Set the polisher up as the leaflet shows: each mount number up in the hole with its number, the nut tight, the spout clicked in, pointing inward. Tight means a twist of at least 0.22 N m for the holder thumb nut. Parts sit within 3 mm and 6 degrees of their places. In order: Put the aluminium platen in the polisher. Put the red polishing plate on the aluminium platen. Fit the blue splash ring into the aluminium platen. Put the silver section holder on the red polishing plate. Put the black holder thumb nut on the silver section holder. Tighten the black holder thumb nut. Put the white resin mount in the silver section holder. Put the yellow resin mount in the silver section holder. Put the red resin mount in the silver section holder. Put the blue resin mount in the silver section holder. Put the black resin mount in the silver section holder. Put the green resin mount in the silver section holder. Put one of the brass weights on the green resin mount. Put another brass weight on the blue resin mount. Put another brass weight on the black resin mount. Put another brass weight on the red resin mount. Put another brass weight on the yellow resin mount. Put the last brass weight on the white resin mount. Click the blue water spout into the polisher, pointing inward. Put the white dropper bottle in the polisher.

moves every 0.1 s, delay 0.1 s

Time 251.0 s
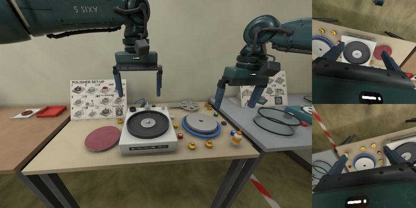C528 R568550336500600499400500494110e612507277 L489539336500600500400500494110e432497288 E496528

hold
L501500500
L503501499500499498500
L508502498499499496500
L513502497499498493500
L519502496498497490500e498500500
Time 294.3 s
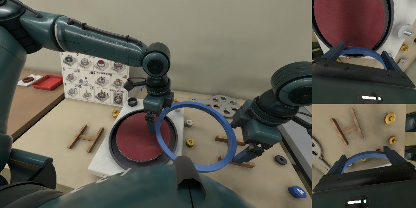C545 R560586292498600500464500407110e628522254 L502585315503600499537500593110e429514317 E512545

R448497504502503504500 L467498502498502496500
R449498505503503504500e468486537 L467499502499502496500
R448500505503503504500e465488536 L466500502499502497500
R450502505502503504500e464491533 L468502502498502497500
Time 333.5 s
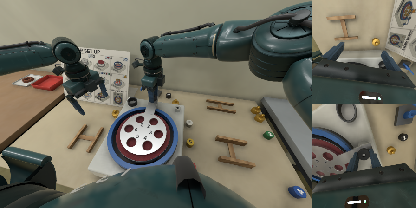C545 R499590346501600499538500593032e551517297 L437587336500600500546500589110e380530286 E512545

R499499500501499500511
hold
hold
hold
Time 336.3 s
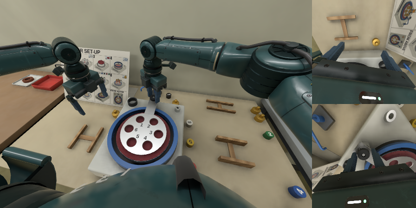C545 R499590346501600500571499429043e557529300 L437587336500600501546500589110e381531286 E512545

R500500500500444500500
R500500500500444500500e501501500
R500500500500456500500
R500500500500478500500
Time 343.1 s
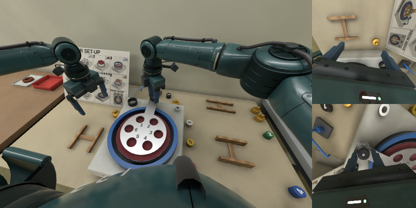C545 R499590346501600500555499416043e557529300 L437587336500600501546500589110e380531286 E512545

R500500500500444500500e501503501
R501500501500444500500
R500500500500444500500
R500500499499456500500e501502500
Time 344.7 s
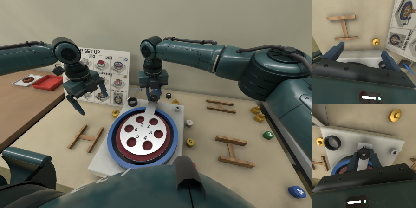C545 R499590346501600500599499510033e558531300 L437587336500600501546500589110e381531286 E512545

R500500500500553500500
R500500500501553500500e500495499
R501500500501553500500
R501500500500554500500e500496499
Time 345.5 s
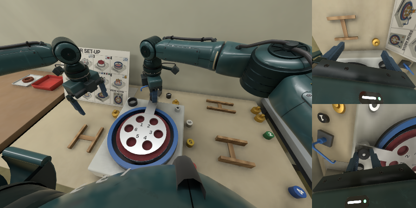C545 R499590346501600500514500401033e557528300 L437587336500600500546500589110e381531286 E512545

R501499499501554500500
R501499499501554500500e500494499
R501499499501553500500
R501499499501553500500e499493499
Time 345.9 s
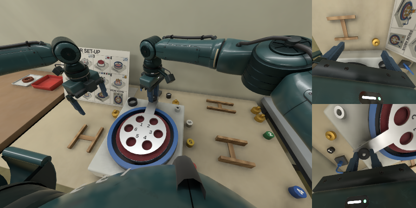C545 R499590346501600500440501420033e556527299 L437587336500600501546500589110e381531286 E512545

R501499499500554500500
R501499499500554500500e498492498
R500499499500553500500
R500499499500554500500
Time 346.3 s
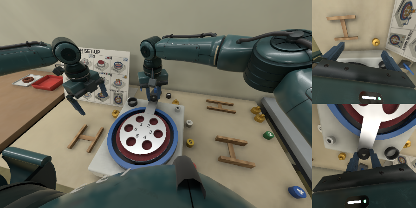C545 R499591347501600500401501486033e556524299 L437587336500600500546500589110e381530286 E512545

R500499499501554500500e499493498
R500499499501553500500
R500499499500553501500e498492498
R500499499500554501500
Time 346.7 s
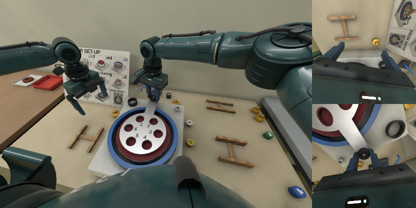C545 R499591347502600500419501559033e555522299 L437587336500600501546500589110e381531286 E512545

R500499499501554501500
R499499499501554500500e497492497
R500499500501554500500
R501499499500543500500
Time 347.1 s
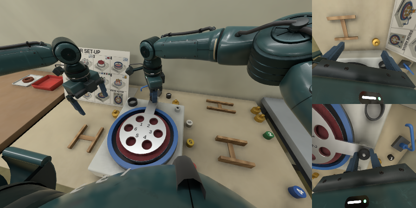C545 R499591346501600500484500599032e553519298 L437587336500600500546500589110e381531286 E512545

R501499499500523501500
R500499499
hold
hold
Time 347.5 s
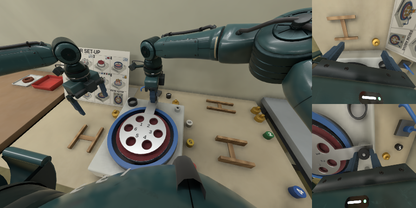C545 R499591346501600500512500599033e553518297 L437587336500600500546500589110e380531286 E512545

R500499499500509500500e497496499
R500499499500515500500
R500499499500512500500
hold
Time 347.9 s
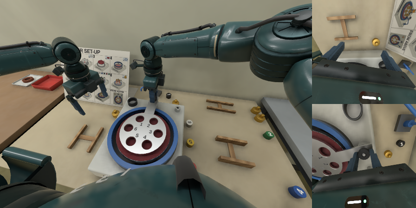C545 R499590346501600500525499597033e553517297 L437587336500600500546500589110e381531286 E512545

hold
R499499499500500500510
hold
R500500500
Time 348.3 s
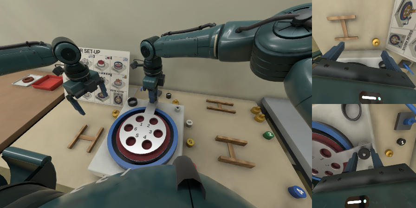C545 R499590346501600500526499596042e552517297 L437587336500600501546500589110e380531286 E512545

hold
R500500500500497500500
R500500500500478500500
R500500500499458499500e502505501
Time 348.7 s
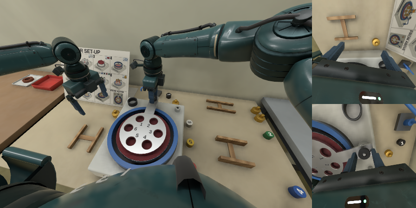C545 R499590346501600500522499598043e553517297 L437587336500600501546500589110e380531286 E512545

R501500500499448499500
R500500500500446500500
R500501500500446500500e504506502
R500500500500445500500
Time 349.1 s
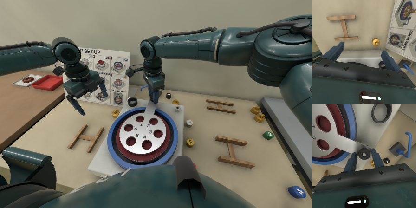C545 R499590346501600500450500586043e554520298 L437587336500600501546500589110e380531286 E512545

R500500500499445499500
R501500500499446499500e502506501
R500500500500446500500
R499500500500446500500
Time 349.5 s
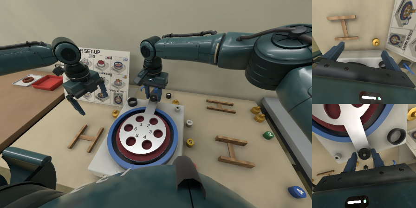C545 R499590346501600500403501524043e555523299 L437587336500600500546500589110e380530286 E512545

R500501500500445499500e501505501
R501500501500446499500
R500500500499446500500
R500500500499446500500e501504501
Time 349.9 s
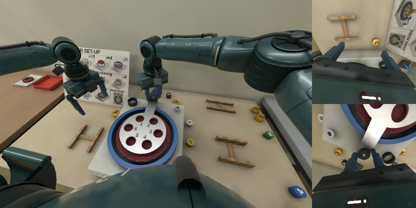C545 R499590346501600500415501448043e556525299 L437587336500600501546500589110e381531286 E512545

R500500500500446499500
R500499500500446499500
R500500500499446500500e500504501
R500501500499446500500
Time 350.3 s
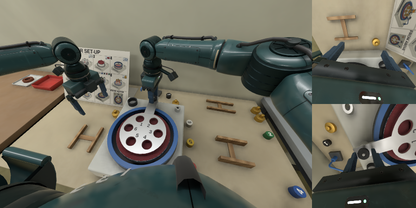C545 R499590346501600500477500403043e557527300 L437587336500600501546500589110e381531286 E512545

R500500500500445500500
R500500500500445500500e501504501
R500500500500446500500
R500500500500446500500
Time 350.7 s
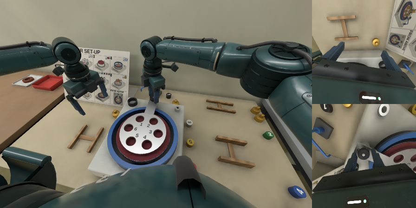C545 R499590346501600500554499416043e557529300 L437587336500600501546500589110e380531286 E512545

R500500500500446499500e500502500
R500498500500449499500 L503499500500500500460
R499489500500467500500 L517495500500500500460
R503481499 L533491499500500500460
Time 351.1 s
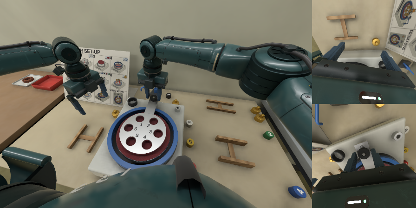C545 R499590346501600500597499474043e557530300 L438587336500600501546500589104e381530286 E512545

R520481492502497500500 L547489499500500500460e525481529
R538488483505498499500e549484494 L554488499500500500460
R549495479506497499500e560486489 L557488499500500500466
R552500477505497499500e560490484 L558490498
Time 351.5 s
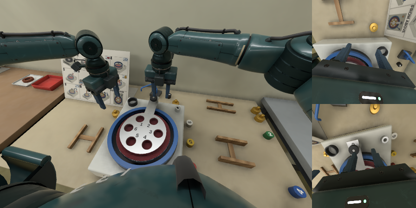C545 R509583342502600505598499481043e568525299 L458582335499600501546500589068e390523297 E512545

R552503477505497499500e558494480 L557493499
R552505476505498499500e555496476 L557495499
R552504476506497499500 L557497499
R552504477506497499500 L557499499
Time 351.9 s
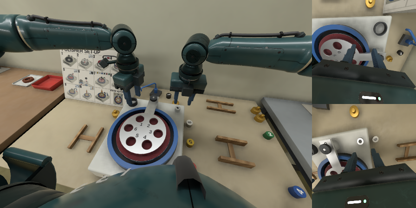C545 R531584332502599514599500485043e593522291 L483579335499600500545500589047e409517310 E512545

R552504477505497499500 L558502499
R552504477505497499500e545503459 L558504499500500499500e553499515
R552503477506497499500 L557507499e554500511
R551503477506497499500 L556509499e554502507
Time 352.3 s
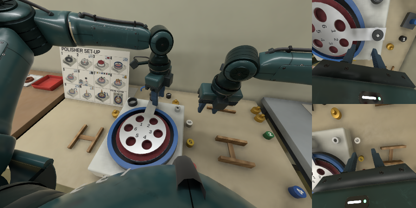C545 R553586322502597522599500490043e614523275 L507581334499600500545500589047e431516319 E512545

R551504477505497499500 L556514499e554509505
R550503478505497499500 L554518499e553514502
R545502480505498499500 L550525500e550518499
R537502483504498499500 L545532500e547523497
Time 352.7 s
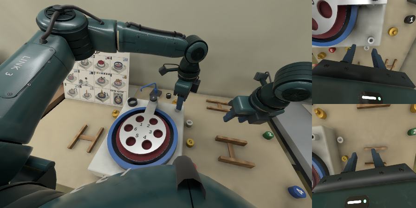C545 R574587313502595531600500494043e630528252 L531587334499600500545500589047e455519321 E512545

R521502490502499500500 L535541500e537525496
L523547501
R500500500 L509544502500501499500
L499535502
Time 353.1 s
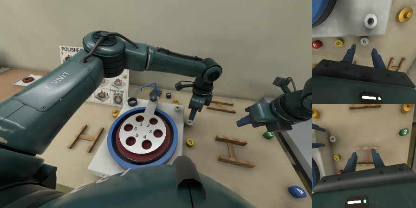C545 R582587309501594533600500495043e635532238 L544604333499600500546500589047e472529319 E512545

L496519501
hold
L499500501
hold
L500502500
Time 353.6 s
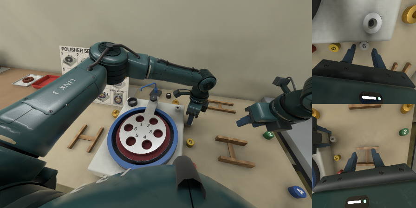C545 R582587309502594533600500495043e635531239 L543611334500600500546500589047e472535320 E512545

L500509500
L500516500500499500500
L500518501
L501515501e504507499
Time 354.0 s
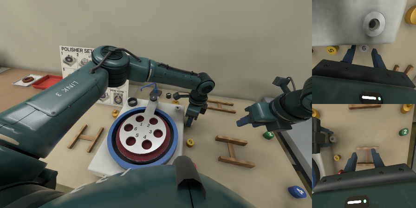C545 R582587309502594533600500495043e635531239 L543616334500600500545500589047e472537320 E512545

L500509500e503502499
hold
hold
L500499500500500500460
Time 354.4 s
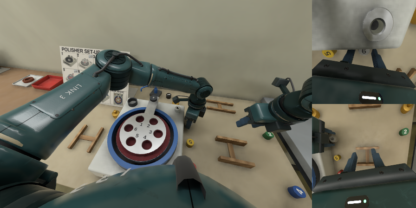C545 R582588309502594533600500495043e635532239 L543619334500600500545500589047e473539320 E512545

L500500500500500500460
L500500500500500500460
L500500500500500500467
hold
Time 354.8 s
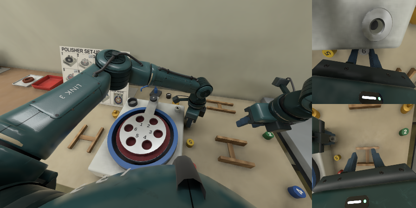C545 R582588309502594533600500495043e635532239 L543619334500600500545500589031e473539320 E512545

hold
L500498500
L500490500
L501479499
L501465493500502500500
L500455487500504500500e493472500
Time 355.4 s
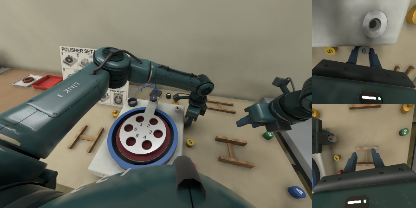C545 R582588309502594533600500495043e635532239 L543615334500600500545500589030e473537320 E512545

L491453481500505500500e485466500
L480456476500504500500
L468462475500504500500
L460469476500505500500
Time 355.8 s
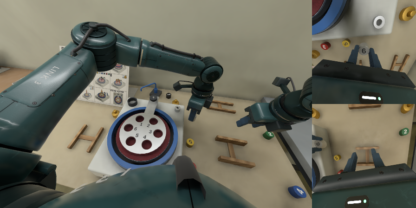C545 R582587309501594533600500495043e634531239 L540596326501600501551499586030e466524320 E512545

L454477477499505501500
L451482479499505501500e453484498
L448487481499504501500e450486495
L446490482499504501500e449490492
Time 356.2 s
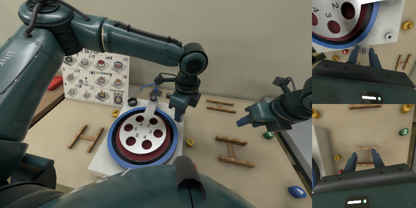C545 R582587309501594533600500495043e635531238 L521585316501600501557499582030e447515320 E512545

L445494484499505501500
L444497487500505501500
L444501490500505500500
L445504493499504500500e443509478
